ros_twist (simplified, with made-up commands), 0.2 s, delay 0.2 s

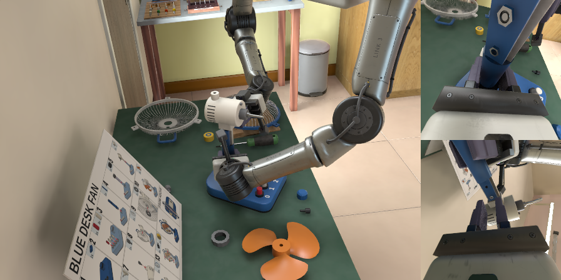R 267 -54 182, 90 44 -5, -41 88 25, 19. L 322 -29 93, -52 -81 -26, -84 54 0, 34. Base. Camera 898 770 812, -45 -70 -55, -80 59 -9

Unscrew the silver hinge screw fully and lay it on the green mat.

right_twist: {linear: {x: 0.000, y: 0.000, z: 0.000}, angular: {x: 0.00, y: 0.00, z: 0.00}}
right_gripper: {position: 0.019}
left_twist: {linear: {x: 0.000, y: 0.000, z: 0.000}, angular: {x: 0.00, y: 0.00, z: 0.00}}
left_gripper: {position: 0.000}
cmd_vel: {linear: {x: 0.000, y: 0.000}, angular: {z: 0.00}}
